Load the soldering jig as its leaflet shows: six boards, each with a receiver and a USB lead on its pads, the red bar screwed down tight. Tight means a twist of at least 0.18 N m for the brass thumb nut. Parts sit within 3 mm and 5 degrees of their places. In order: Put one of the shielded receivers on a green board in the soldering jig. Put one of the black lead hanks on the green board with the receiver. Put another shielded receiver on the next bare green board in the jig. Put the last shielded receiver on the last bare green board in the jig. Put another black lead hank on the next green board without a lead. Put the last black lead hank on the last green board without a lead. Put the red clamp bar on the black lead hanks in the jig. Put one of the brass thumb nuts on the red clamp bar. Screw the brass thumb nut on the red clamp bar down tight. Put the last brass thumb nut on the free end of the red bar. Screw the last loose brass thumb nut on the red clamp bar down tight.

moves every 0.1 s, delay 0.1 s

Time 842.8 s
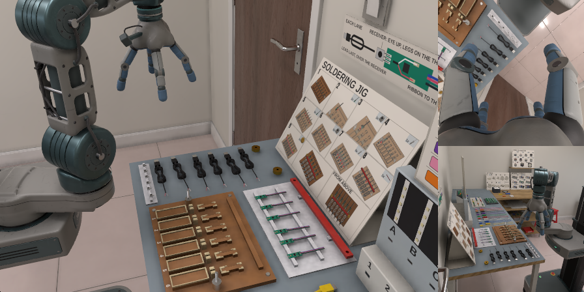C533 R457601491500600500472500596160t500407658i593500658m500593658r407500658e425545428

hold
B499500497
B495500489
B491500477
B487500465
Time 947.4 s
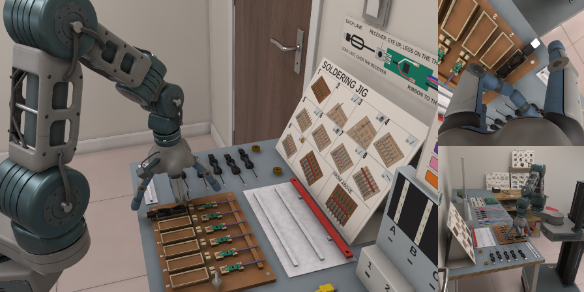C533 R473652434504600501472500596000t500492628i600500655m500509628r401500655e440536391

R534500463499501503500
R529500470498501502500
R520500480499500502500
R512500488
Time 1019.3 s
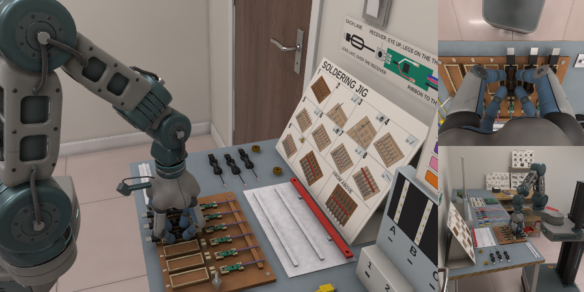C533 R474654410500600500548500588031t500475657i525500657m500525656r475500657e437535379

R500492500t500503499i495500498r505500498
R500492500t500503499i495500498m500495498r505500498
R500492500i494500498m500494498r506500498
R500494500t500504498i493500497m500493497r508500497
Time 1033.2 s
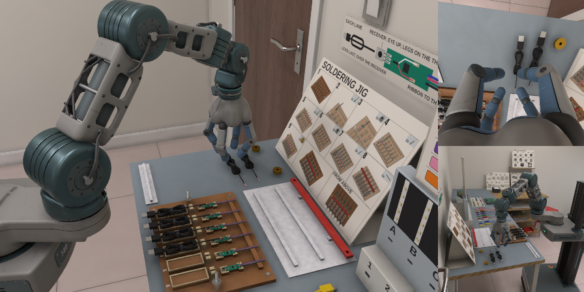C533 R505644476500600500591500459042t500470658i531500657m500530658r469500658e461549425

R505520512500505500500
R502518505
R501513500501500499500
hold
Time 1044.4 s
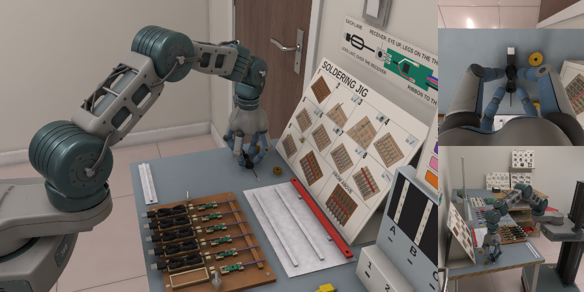C533 R517658487500600500588500452042t500470658i530500658m500530658r469500658e471565439

R500500500
hold
Rt500505500i495500500m500495500r506500500
hold
Rt500505500i495500500m500495500r506500500
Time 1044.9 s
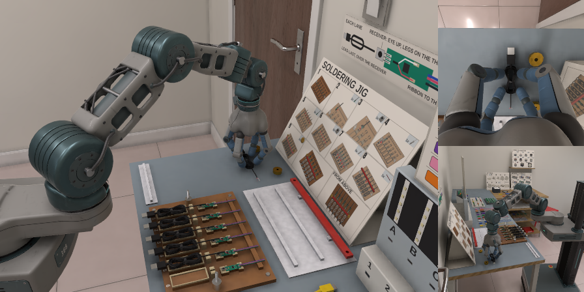C533 R517658487500600500588500452040t500471658i529500658m500530658r470500658e471565439

Rt500501500i499500500m500498500r502500499
Rt500504498i494500497m500494497r507500496
Rt500505498i491500496m500492496r509500496
hold
Rm500494498r506500498
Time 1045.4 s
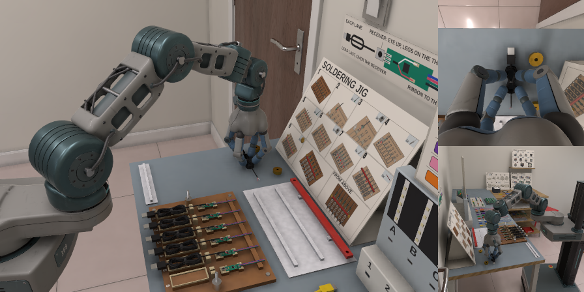C533 R517658487500600500588500452029t500476657i523500656m500524656r477500656e471565439

Rt500503499i494500498m500494498r507500498
Rt500504498i493500497m500493497r508500497
Ri492500497m500492497r509500496
R500500500t500505497i491500496m500491496r510500495
R500495500t500506498i490500496m500489496r511500495
R500488500t500507497i489500495m500488495r512500494
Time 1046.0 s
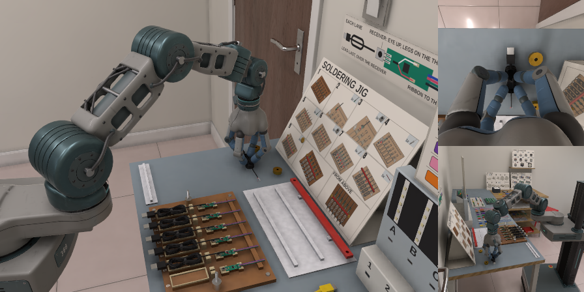C533 R517658487500600500588500452025t500478656i521500656m500522656r479500656e471565439

R500476499
R499469497
R496469489500495500500
R493476477500490500500
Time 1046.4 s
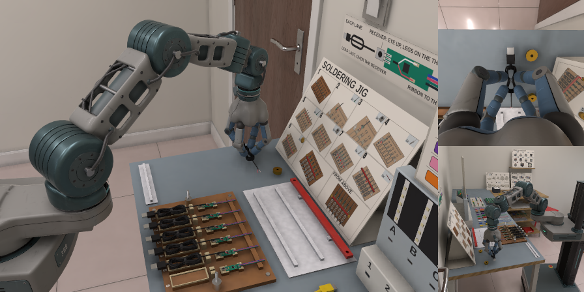C533 R517649487500600500588500452025t500478656i521500656m500522656r479500656e469561437

R489486461499484500500
R485495450499479501500
R483499444500477501500
R482500442500476501500
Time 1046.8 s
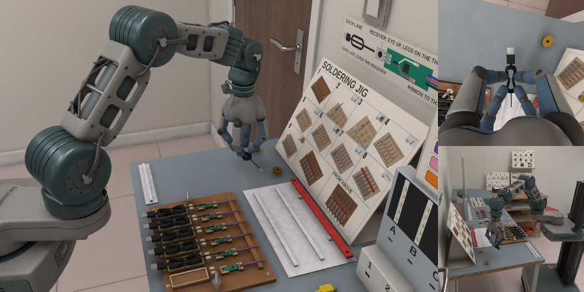C533 R512643472500600500596500473025t500478656i521500656m500522656r479500656e464551424

R482500442500475501500
R482500442499475501500
R482500442499476500500
R482499442499476500500e480489456
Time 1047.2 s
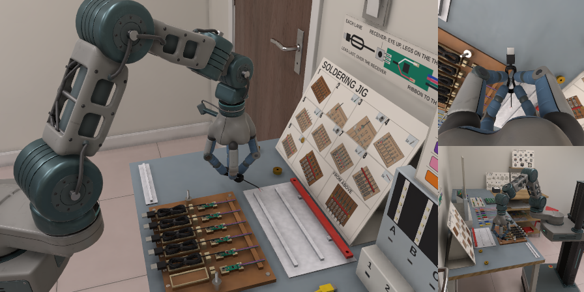C533 R504643447500600500600500509025t500478656i521500656m500522656r479500656e457542405

R482499442499476501500
R482500442500476501500
R482500443500476501500
R482500442499475501500
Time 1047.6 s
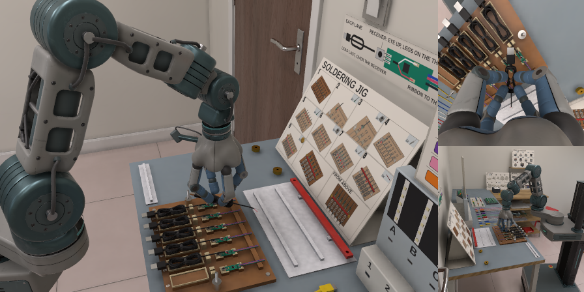C533 R496643423501600500590499544025t500478656i521500656m500522656r479500656e447537387

R482500442499475501500
R483500443499476501500
R484500447499478500500
R485502454500480500500
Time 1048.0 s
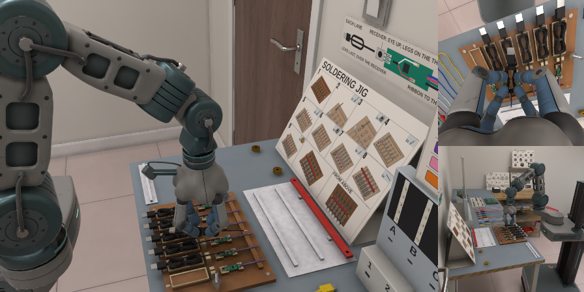C533 R488643398500600500568500573025t500478656i521500656m500522656r479500656e436534372

R489508466500485501500
R493513477499490501500
R497515488499495500500
R498513495
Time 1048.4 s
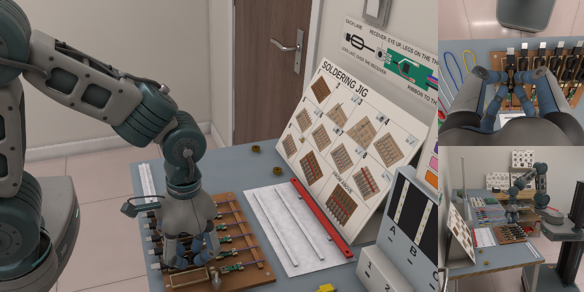C533 R483646382500600500550500587025t500478656i521500656m500522656r479500656e431534365

R499508498
hold
R500500500
hold
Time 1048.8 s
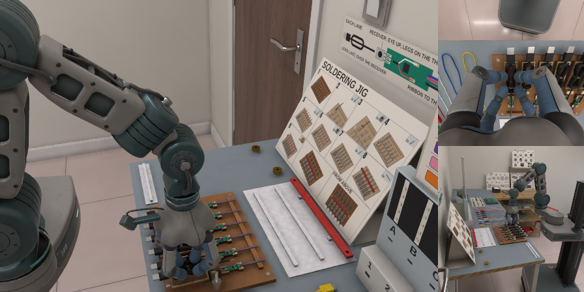C533 R482649381500600500548500588025t500478656i521500656m500522656r479500656e433534365

R500501500
R500505500
R500509500500501500500
R500509500
R500506500
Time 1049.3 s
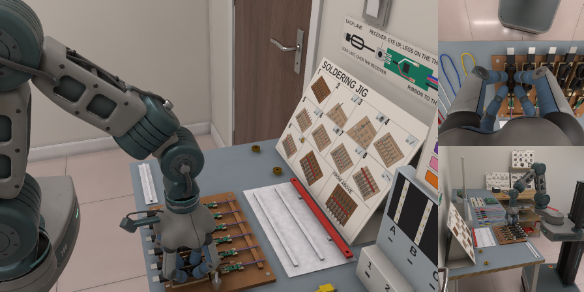C533 R482651381500600500549500587025t500478656i521500656m500522656r479500656e434535366

R500503500
hold
hold
hold
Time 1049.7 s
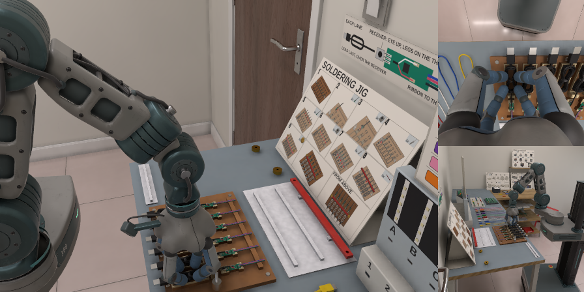C533 R482653381500600500549500587025t500478656i521500656m500522656r479500656e436535366

Rt500505497i490500495m500490495r511500495
Rt500501499i496500498m500496498r504500498
Rt500497501i503500501m500502501r497500501
Rt500496502i505500502m500505502r495500502
Rt500495502i506500502r494500502
Rt500498501i504500501r496500501
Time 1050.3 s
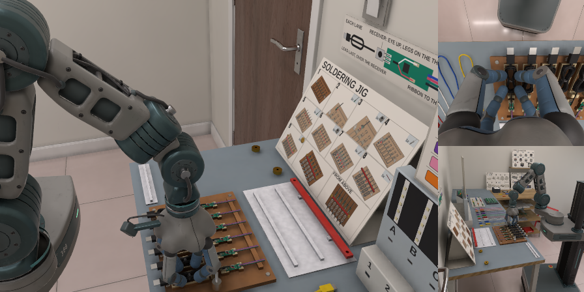C533 R482653381500600500549500587029t500476657i523500656m500523657r477500657e436535366

R500498500i501500500m500501500
R500496500
R500494500
R500493500
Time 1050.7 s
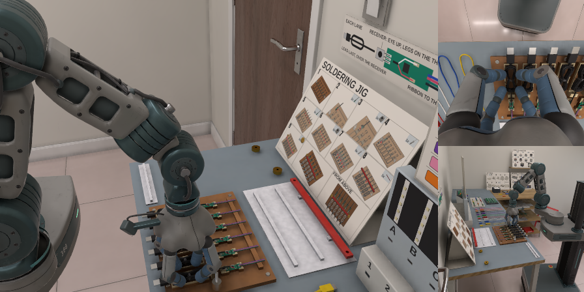C533 R482652381500600500549500587034t500474658i526500657m500526658r473500658e435535366

R501494500
Rr501500500
hold
hold
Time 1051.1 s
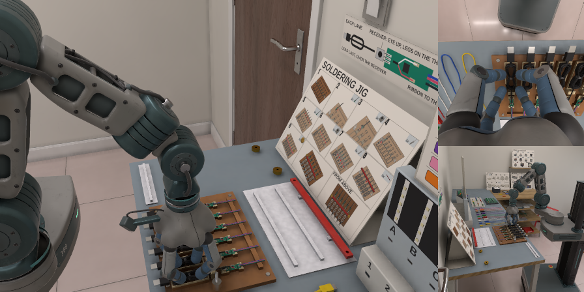C533 R482650381500600500549500587034t500474658i526500657m500526658r473500658e433534365

R503491503t500501500i499500500m500499500r501500500
R509483508
R523485518
R538492528
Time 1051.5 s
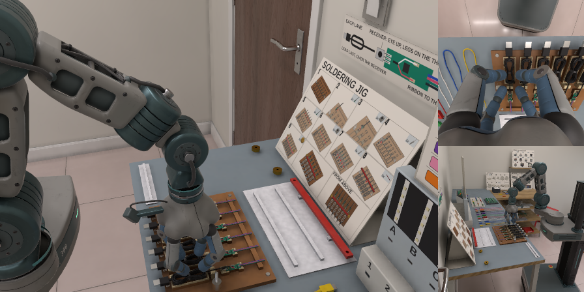C533 R485646383500600500549500587032t500474658i526500657m500525657r474500658e432534365

R547498535500500500500
R549500537500499499500
R550500537
R551500538500500498500
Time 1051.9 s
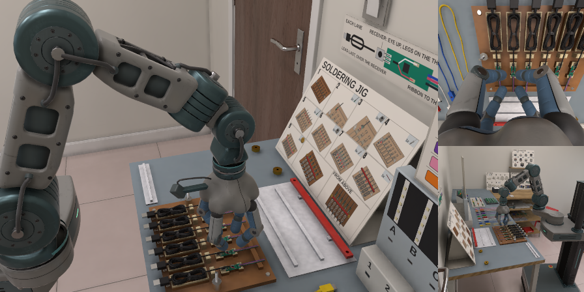C533 R502645396500600500549500587032t500475658i526500657m500525657r474500658e447538375

R551500538e537521527
R550500538501500498500
R550500537
R551500538
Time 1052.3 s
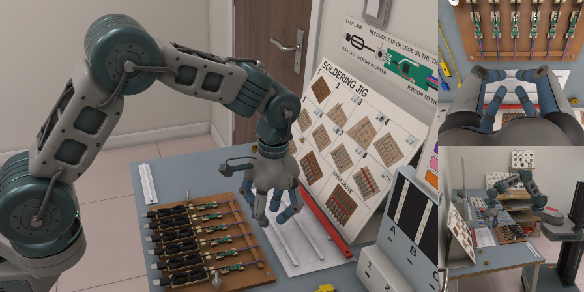C533 R527644413501600501549499587032t500475658i526500657m500525657r474500658e464547387

R550501538500500498500
R548502536
R539508529
R529515521500499498500
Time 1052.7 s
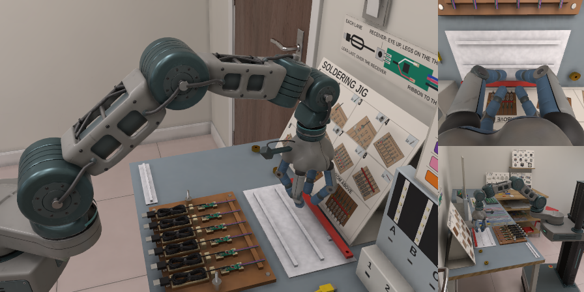C533 R548645429502600501549499587032t500475658i525500657m500525657r474500658e480560401

R517517511
R507515505
R502509501
hold
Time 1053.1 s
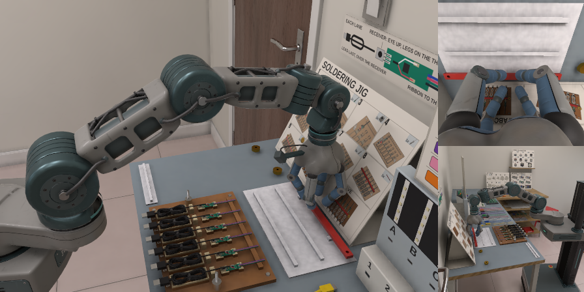C533 R554652433503600500548498588032t500475658i525500657m500525657r474500658e487569408

hold
hold
R499507499
R499514499501500500500
R499514499
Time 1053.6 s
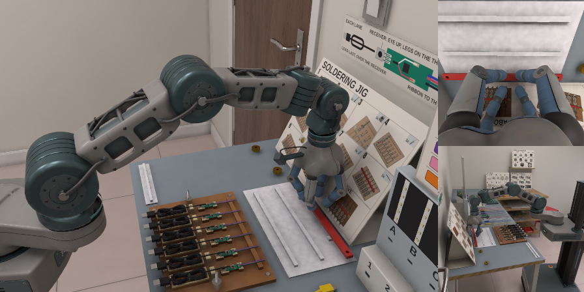C533 R554652433503600501548498588032t500475658i525500657m500525657r474500658e487570407

R500510499
R500505500
hold
R500500500
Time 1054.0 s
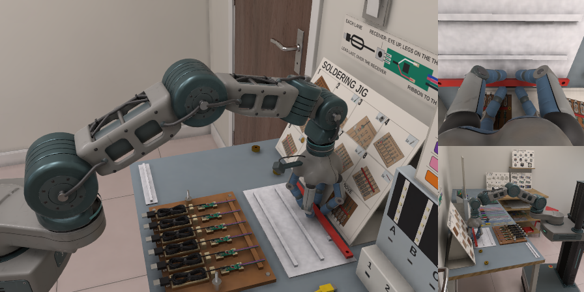C533 R554658433503600501548497588032t500475658i525500657m500525657r474500658e488571407

hold
Rt500505500i495500500m500495500r506500500
hold
Rt500505500i495500500m500495500r506500500
Rt500503498i497500498m500496498r505500497
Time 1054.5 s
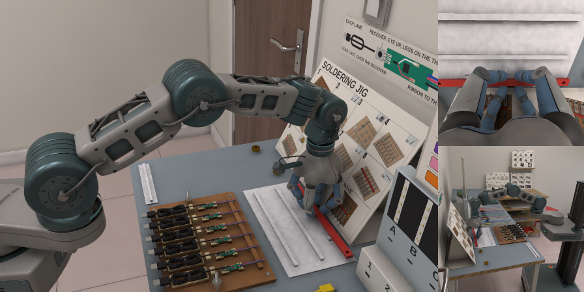C533 R554657433503600501548497588026t500478658i523500658m500523658r477500659e488571407

Rt500506496i491500495m500490495r510500494
Rt500509495i486500493m500485492r516500492
Rt500510496i485500493
Rt500509496
hold
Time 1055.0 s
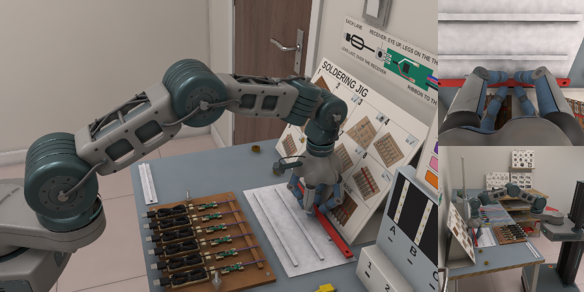C533 R554658433503600501548497588023t500479657i522500657m500521657r479500657e488571407

hold
R500494500
R499487500
R497478499
R493472498
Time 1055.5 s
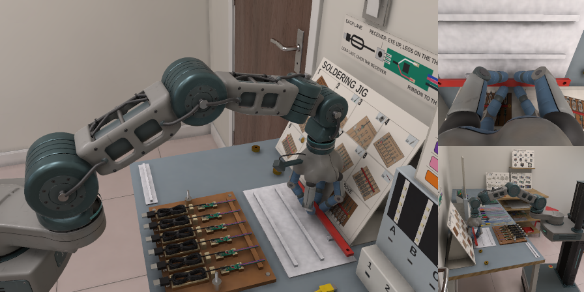C533 R554655433503600501548497588023t500479657i521500657m500521657r479500657e487570407

R479476493
R464485489e473469481
R453492485e467467477
R447497484e465469477
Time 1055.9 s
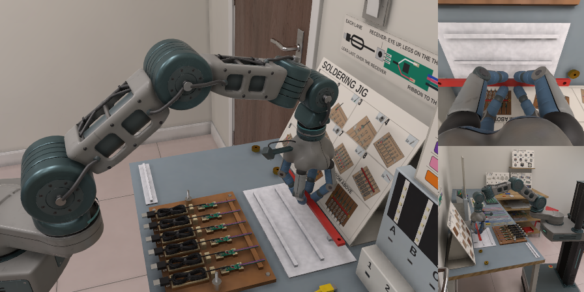C533 R545646431504600501548497588023t500479657i521500657m500521657r479500657e480559402

R445500484
R445500483
R445500483
R445500483
